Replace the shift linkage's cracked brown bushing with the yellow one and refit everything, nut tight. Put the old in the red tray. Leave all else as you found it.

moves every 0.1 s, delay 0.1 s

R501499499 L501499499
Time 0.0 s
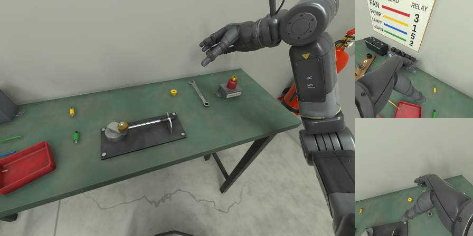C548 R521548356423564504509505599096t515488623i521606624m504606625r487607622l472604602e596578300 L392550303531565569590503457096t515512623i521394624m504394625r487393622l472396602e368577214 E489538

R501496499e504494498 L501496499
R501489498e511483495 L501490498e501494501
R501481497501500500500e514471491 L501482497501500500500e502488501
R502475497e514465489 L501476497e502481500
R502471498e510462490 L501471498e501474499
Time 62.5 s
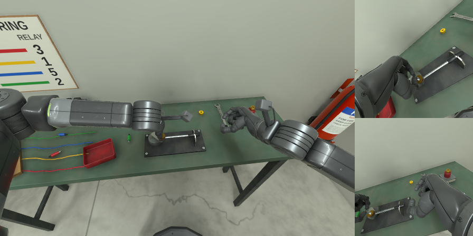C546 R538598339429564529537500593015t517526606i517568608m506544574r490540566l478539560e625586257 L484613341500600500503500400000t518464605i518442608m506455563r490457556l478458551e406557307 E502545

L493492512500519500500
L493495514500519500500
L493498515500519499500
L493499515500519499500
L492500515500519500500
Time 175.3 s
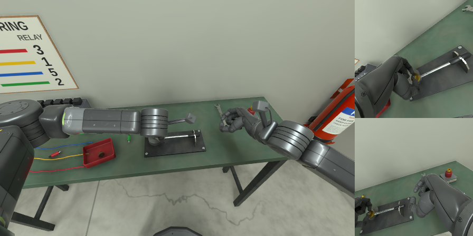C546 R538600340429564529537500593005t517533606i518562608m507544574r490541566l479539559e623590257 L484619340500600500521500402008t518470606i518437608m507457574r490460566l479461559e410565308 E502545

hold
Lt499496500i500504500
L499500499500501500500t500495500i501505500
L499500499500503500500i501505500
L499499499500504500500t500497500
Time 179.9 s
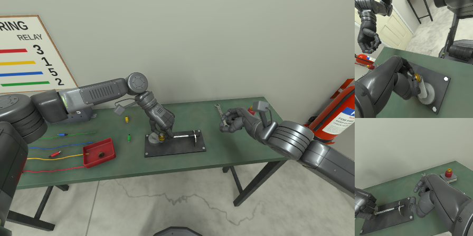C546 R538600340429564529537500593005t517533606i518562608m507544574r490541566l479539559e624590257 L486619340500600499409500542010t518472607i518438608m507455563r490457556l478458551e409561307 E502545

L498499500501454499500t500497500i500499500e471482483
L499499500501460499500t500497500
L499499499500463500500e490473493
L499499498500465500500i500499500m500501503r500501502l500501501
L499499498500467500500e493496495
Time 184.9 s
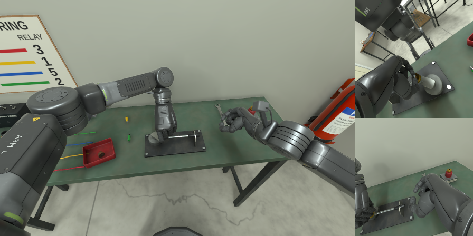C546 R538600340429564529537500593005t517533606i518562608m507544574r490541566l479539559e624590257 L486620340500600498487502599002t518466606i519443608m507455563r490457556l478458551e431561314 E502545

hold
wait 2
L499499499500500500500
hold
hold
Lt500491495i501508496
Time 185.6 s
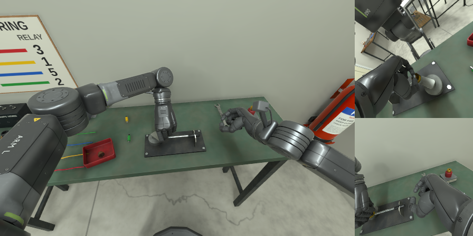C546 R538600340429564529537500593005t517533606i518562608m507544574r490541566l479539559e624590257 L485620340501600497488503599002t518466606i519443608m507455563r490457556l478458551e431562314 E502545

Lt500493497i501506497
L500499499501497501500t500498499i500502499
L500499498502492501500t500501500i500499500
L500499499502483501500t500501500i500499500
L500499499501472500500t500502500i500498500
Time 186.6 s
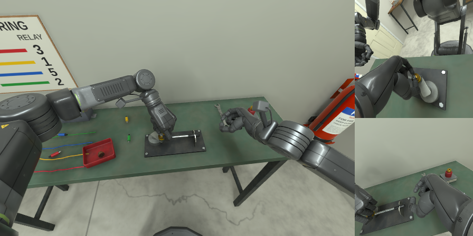C546 R538600340429564529537500593005t517533606i518562608m507544574r490541566l479539559e624590257 L486620340499600499424500565009t518471607i519439608m507455563r490457556l478458551e413563309 E502545

L498499501501449500500t500498500i500498500m500501503r500501502l500501501
L499499500501454500500i499498500e471482483
L499499499500459499500l500501501
L498498499500462499500m500500504r500500502l500500503e486476491
L498499499500464500500t499499500m500500505r500500504l501501503e491483494
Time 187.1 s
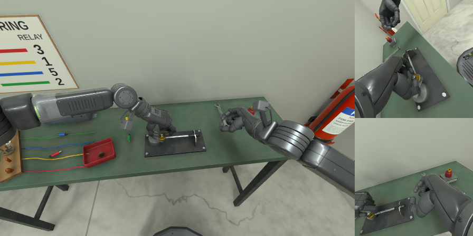C546 R538600341429564529537500593005t517533606i518562608m507544574r490541566l479539559e624590257 L485620341500600500401500486009t518470606i518436608m507456565r490458558l478459552e396556301 E502545

L499499498500465500500i500501500m500500505e494503495
L500500498499463500500m500500504r500500503l500500502e495525495
L499499500500459500500m500500503r500500502l500500502e500536497
L498499501500454500500r500500502
L498499500501450500500l500500502
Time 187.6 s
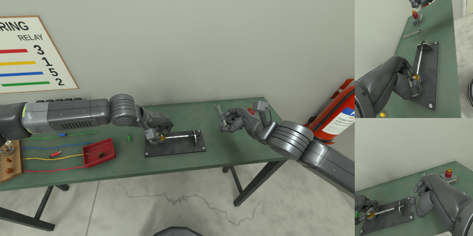C546 R538600341429564529537500593005t517533606i518562608m507544574r490541566l479539559e624590257 L485620340500600499430499428008t517469606i518437608m507456572r490458562l478460556e394561298 E502545

L499499500501448500500r500501501
L500499499500448500500r500501501e537513521
L500500499500452501500m500500501r500501501l501500501e539505522
L499499499500471501500r500501501
L499499499500489501500r500501501
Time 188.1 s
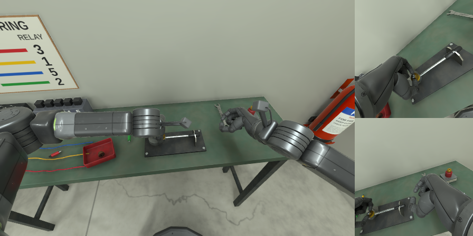C546 R538600340429564529537500593005t517533606i518562608m507544574r490541566l479539559e624590257 L484619340501600500511500401007t517469606i518437608m507456573r490459564l478460558e407568306 E502545

Lr500501501l500501501
Lr500500501
Lr500500501
Lt500495500i501505500
L500499500500501500500
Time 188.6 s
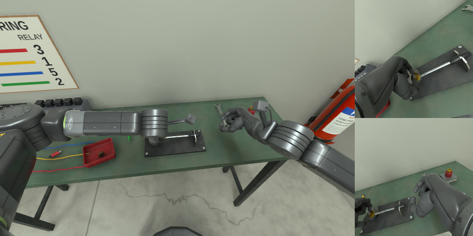C546 R538600340429564529537500593005t517533606i518562608m507544574r490541566l479539559e624590257 L484619340500600501521500402007t517469606i518437608m507457574r490460566l478461559e410568307 E502545

L499499500500502500500i500505500
L499499499500503500500t500502500i500501500
L499500499500504500500t501493495i501509495m500500499r500500499l501500499
L499500499500504500500t502484490i503516489m500500497r500500497l501500497
L499499499500506500500t503478486i505521485
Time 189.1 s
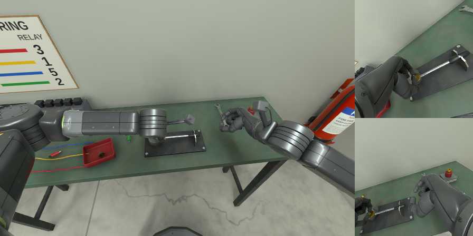C546 R538600340429564529537500593005t517533606i518562608m507544574r490541566l479539559e624590257 L484619340500600500517500401002t518466606i518441608m507456573r490460566l479461559e409568307 E502545

L500499499500508500500t503479487m500500497r500500497
L500499499500521500500m500500497r500500497l501499497
L500499500500538500500t503480487i504520486m500500497e471489485
L500500500500549500500t502481488i504519487m500500497r500500497
L501500500500551499500t502483490i504518489m500500497r500500497l500500498
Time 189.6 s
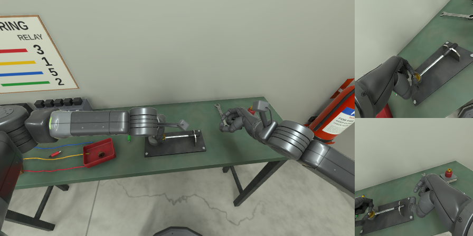C546 R538600340429564529537500593005t517533606i518562608m507544574r490541566l479539559e624590257 L484620340500600500485500401001t518465606i518441608m507456568r490460561l479460555e402566303 E502545

L501500500500548499500t501485491i503516490m500500497l500500498e481479489
L502500499501541499500t501486492m500500497r500499498e492470497
L502500499501537500500i503515491l500499499e499463502
L501500499501534500500t501487493i502514492m500499498r499499499l500499499
L501500499500533500500r499499499
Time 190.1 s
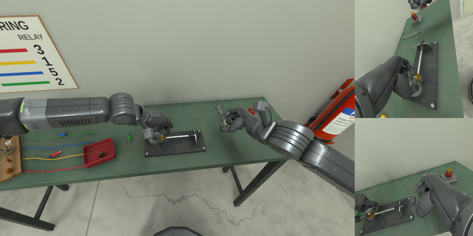C546 R538600340429564529537500593005t517533606i518562608m507544574r490541566l479539559e624590257 L485620341500600500419500441001t517465606i519442608m507456564r491459558l479460552e394553299 E502545

L501500499500533500500t502488493i502513492m500499499l500499499e508504506
L501500498500535500500r500499499
L501499499501539500500t502489494i501512493r500499499
L501500499500543500500
L502500498500548500500i502511493r500498499e531514518
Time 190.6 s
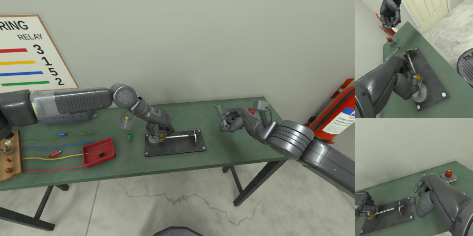C546 R538600340429564529537500593005t517533606i518562608m507544574r490541566l479539559e624590257 L485619341500600500400500499002t518466606i518442608m507455563r490458556l478458551e398555302 E502545

L501500497500552500500
L501500497500554500500
L501500497500554500500e548503519
L501500497500555500500
L501500497500555500500e550496513
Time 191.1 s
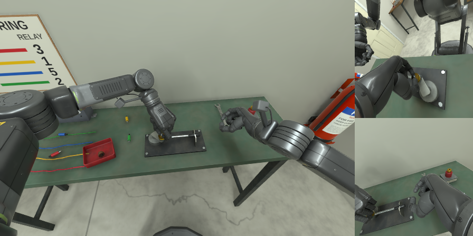C546 R538600340429564529537500593005t517533606i518562608m507544574r490541566l479539559e624590257 L486619340501600499437501578002t519466606i518442608m507455563r490457556l478458551e417560311 E502545

L500500497500540501500
L500500497501519501500
hold
hold
L499499499500500500500
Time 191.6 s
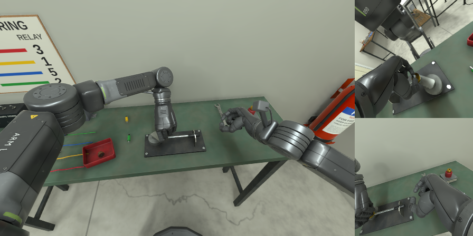C546 R538600340429564529537500593005t517533606i518562608m507544574r490541566l479539559e624590257 L485619340501600499487501599002t519466606i518443608m507455563r490457556l478458551e431559314 E502545

hold
hold
hold
L499499499500500500500
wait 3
L500499498500497501500t499489495i502510495
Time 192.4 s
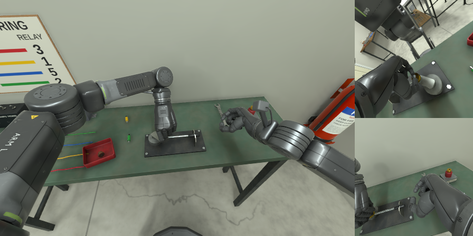C546 R538600340429564529537500593005t517533606i518562608m507544574r490541566l479539559e624590257 L485619340501600499487501599002t519466606i518442608m507455563r490457556l478458551e431559315 E502545

L500500498501493501500t500495498i501504498
L500500498501483501500t500501500i500499500
L500500499500472500500
L499500500500461500500t500502500i499497500e466502491
L499499500500453500500t500503500i499497500
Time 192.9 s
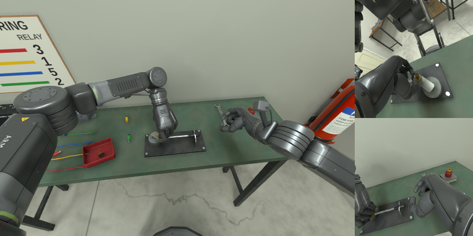C546 R538600340429564529537500593005t517533606i518562608m507544574r490541566l479539559e624590257 L486619340500600500459500591004t519467606i519442608m507455563r490457556l478458551e426560313 E502545

L498499500500448500500t501503500i500496500e453497483
L497499500500447499500t501503500
L497499500500447499500i500498500
L498499500500449499500e463487480
L498499500500455499500t500499500
